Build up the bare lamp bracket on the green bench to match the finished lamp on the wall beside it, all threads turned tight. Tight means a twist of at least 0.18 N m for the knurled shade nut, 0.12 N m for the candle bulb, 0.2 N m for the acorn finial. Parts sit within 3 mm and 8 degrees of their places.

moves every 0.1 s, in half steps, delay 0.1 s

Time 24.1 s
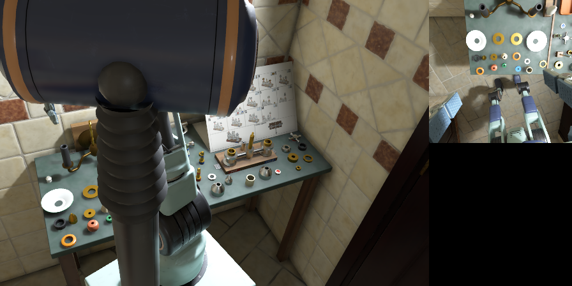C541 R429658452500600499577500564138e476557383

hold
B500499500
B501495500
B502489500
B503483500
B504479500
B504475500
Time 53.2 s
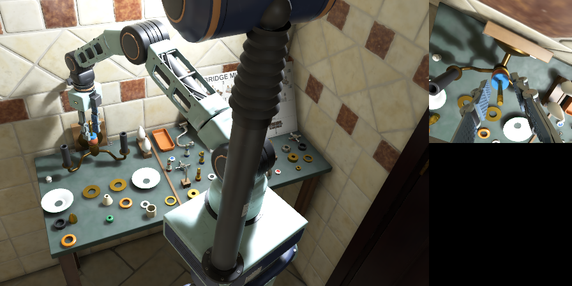C541 R413721508500600500542500591040e471606459

R501420498500514500500
R503420495500516500500
R505432487498514499500
R512460470498512499500
R520490454500512500503
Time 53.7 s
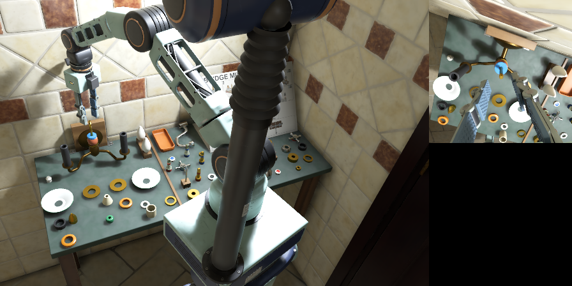C541 R415703505500600499553501585040e475594454

R525524436500516500500
R531552426498520499500
R536574417499522497500e486484464
R535580414501522498500e481492464
R536580412500524500500e480498470
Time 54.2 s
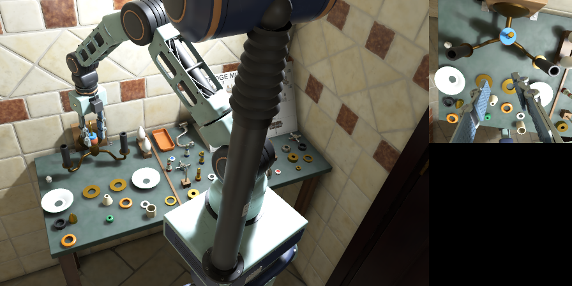C541 R423718485500600500568500573043e473587445

R536578417500524500500
R535576419498522499500
R532572424498520499500
R526558439500518500500
R523548448500514500500
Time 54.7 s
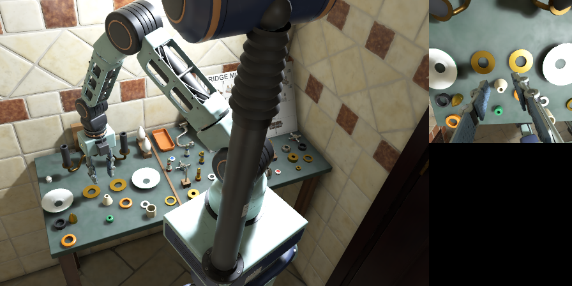C541 R432737464500600500581500558043e467590439

R515534465500508500500
R511522476498506499500
R504510489
hold
hold
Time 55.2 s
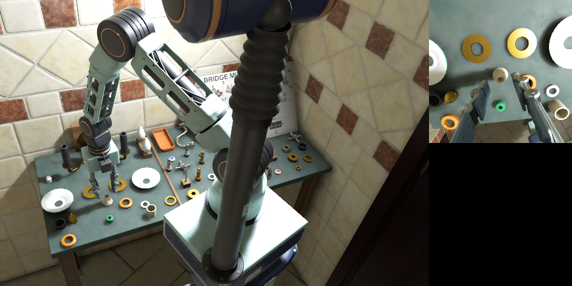C541 R434742458501600500584500554043e464592437

hold
R500514500
R500530500
R500544500
R499546502
R500538500
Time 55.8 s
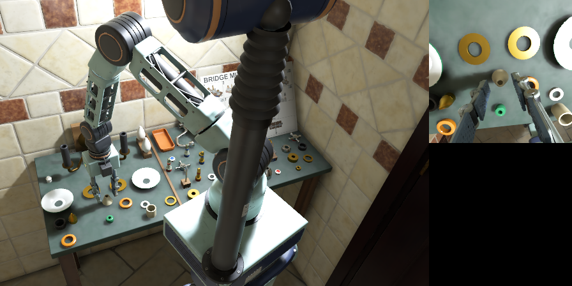C541 R434749459501600499584500554043e461599440

R500528500499500502485
R498514499
R500506500502500501500
hold
hold
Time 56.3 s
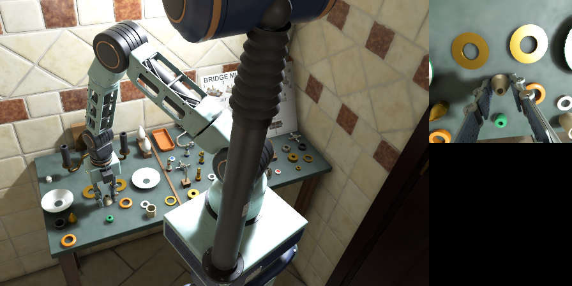C541 R434754459500600500584500554032e460602441

R500482500
R498460503
R491436520
R484420539
R473412563498498499500
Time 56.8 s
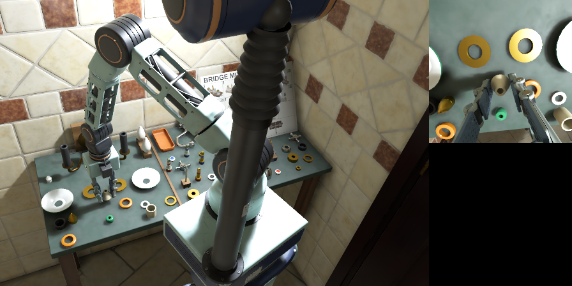C541 R433744461500600500584500554032e465593439

R466412580
R463416589500498500500
R461418593500498500500
R460418595500496500500
R462424591
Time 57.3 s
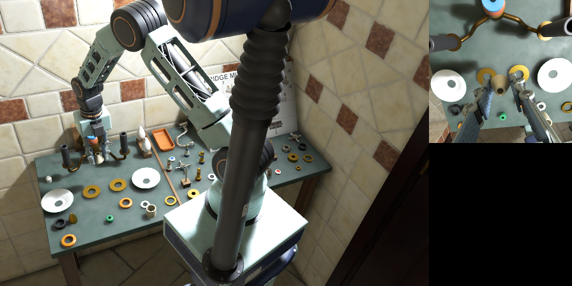C541 R423721484500600499583500556032e471589444

R463430585
R466436580502498501500
R474452566
R476468553
R485492535
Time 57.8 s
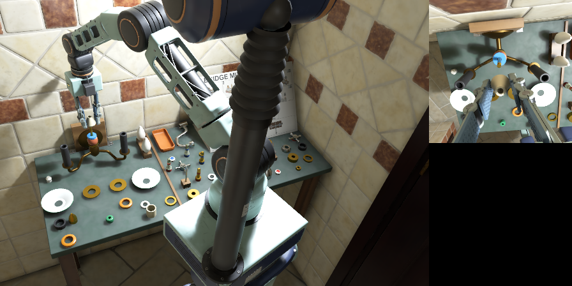C541 R415704504500600499582501557032e472595452

R491508520
hold
hold
hold
hold
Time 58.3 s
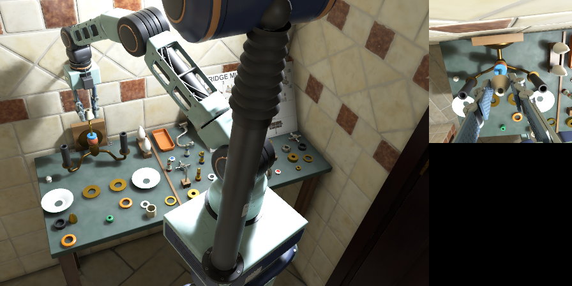C541 R413704508500600499582500557032e471598453

R498508499
R498516499
R500524500
R500526500
R500538500
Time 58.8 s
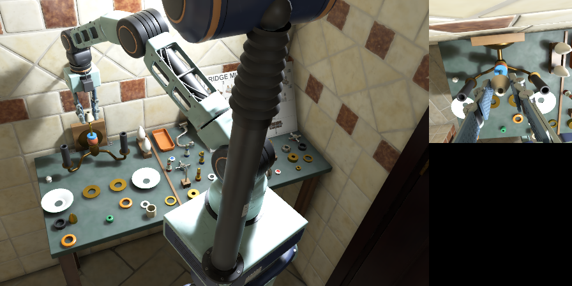C541 R413708508500600499582500557032e470600454

R500550500
R500556500
R500550500
R500538500
R500524500
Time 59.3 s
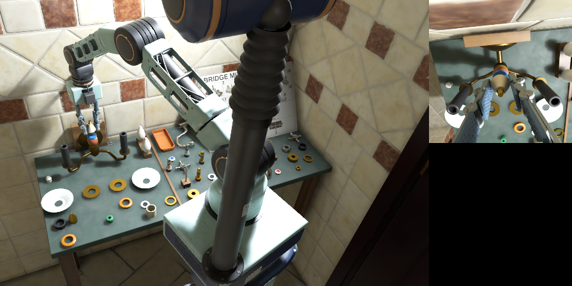C541 R413721508500600499582500557032e467607456

R500510500
hold
hold
R500500500500500500510
R500500500500500500509
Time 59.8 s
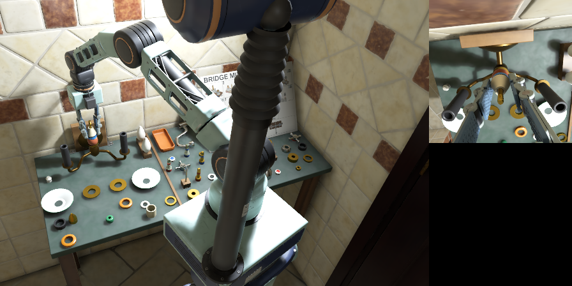C541 R413723508500600499582500557032e467607456

hold
hold
R500498500
R500484500
R500466500
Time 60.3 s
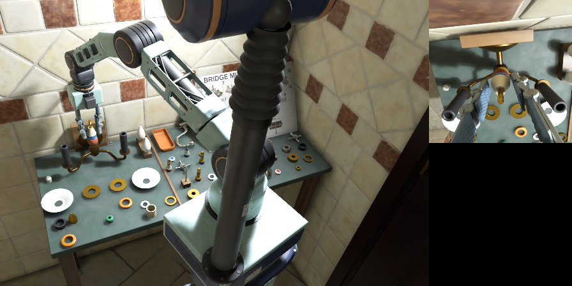C541 R413722508500600499582500557041e467607456

R502448497
R505440487
R513454468
R521478447498502499493
R528510426498506499500
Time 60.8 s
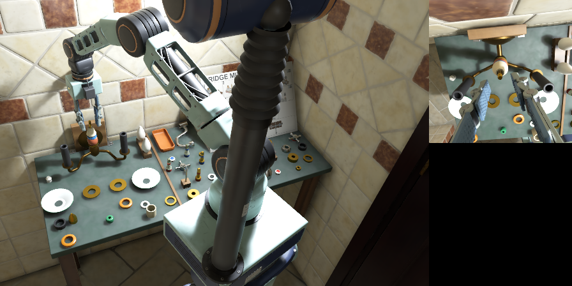C541 R416710502500600499582501557041e471595451

R534534411501508498500
R538550402501508498500
R539554400498508499500
R540556401498508499500
R540558398498508499500
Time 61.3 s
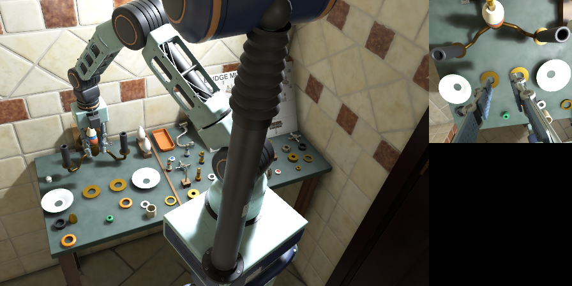C541 R426723476500600500586500550034e471586440

R539556400500508500500
R539556400500508500500
R537552406498508499500
R534548416498506499500
R529542429498506499500
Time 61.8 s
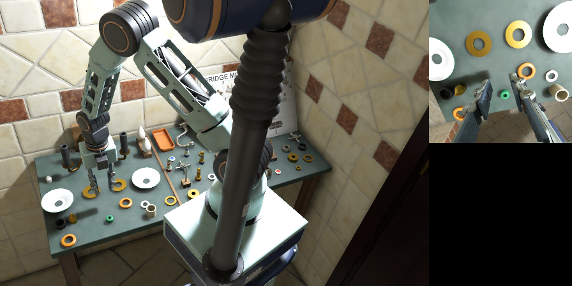C541 R436737450500600500590500544034e466587431

R521532443
R516522461500502500500
R511516472
R505508487
hold
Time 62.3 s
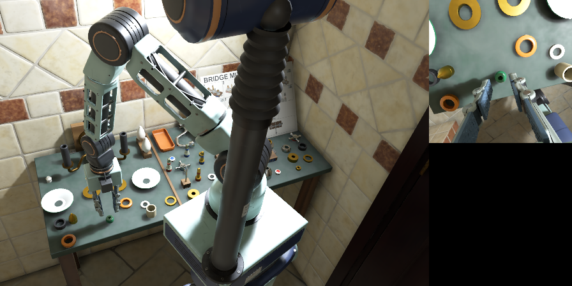C541 R440743440500600500591500542034e462589427

hold
hold
R500512500
R500528500
R500540500
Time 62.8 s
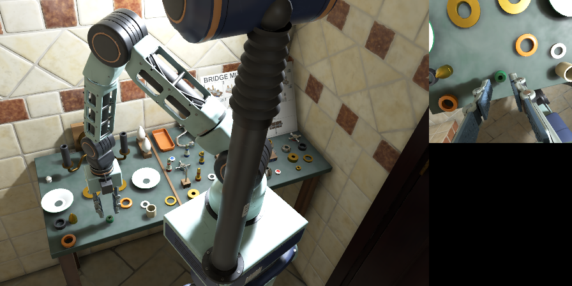C541 R440746441501600500591500542034e461591429

R500542500
R500536500
R500524500
R500512500
hold
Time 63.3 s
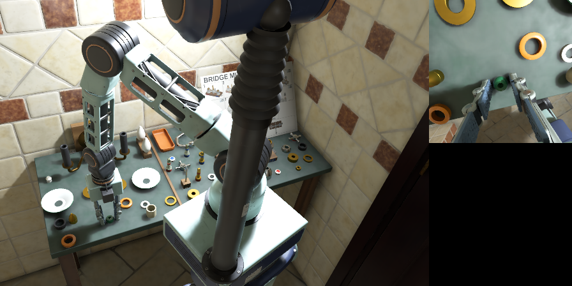C541 R440754440501600500591500542034e457598431

hold
R500500500500500500485
hold
hold
hold
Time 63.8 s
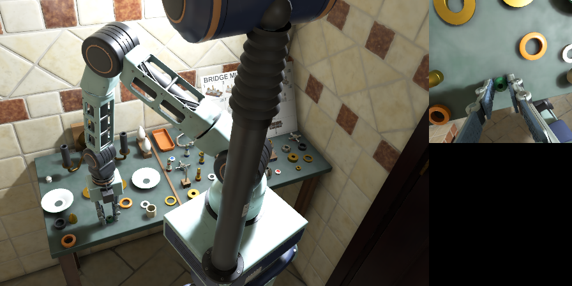C541 R440754440501600500591500542025e457598431

hold
hold
R499484502
R498464508
R490444529
R478434554
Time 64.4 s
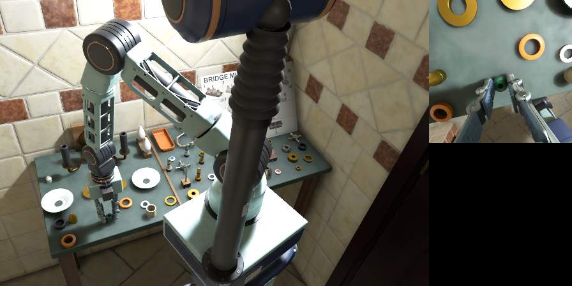C541 R440749442500600500591500542024e461593430

R467430578
R464428592
R460428602
R460430602
R459430603
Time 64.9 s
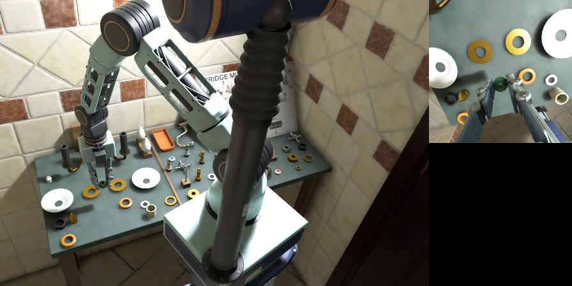C541 R430730465501600499591500542024e469586436

R460430602
R460430602
R461432600
R462436596
R465446586
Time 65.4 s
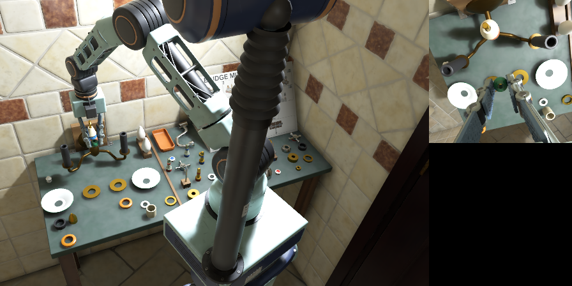C541 R419711492501600499591500542024e471590445

R470460573
R476474558
R484494539
R491508520
R495510509
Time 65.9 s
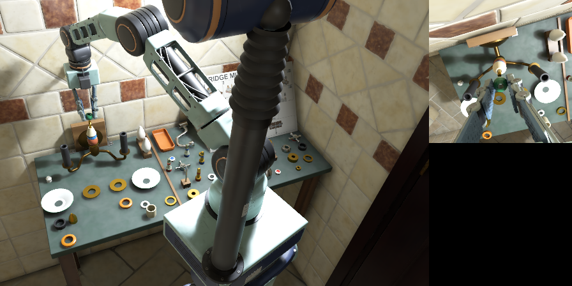C541 R413704508501600499591500542024e470598452

hold
hold
hold
R500508500
R500514500
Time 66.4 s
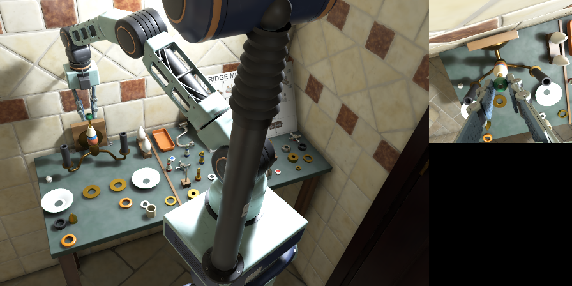C541 R413705508500600500591500542024e469598452

R500520500
R500520500
R500526500
R500530500
R500528500
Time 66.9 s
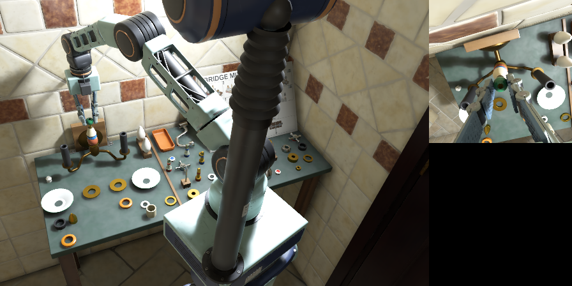C541 R413711508500600499591500542024e468602453

R500520500
hold
hold
R500500500
hold
R500500500500500500510
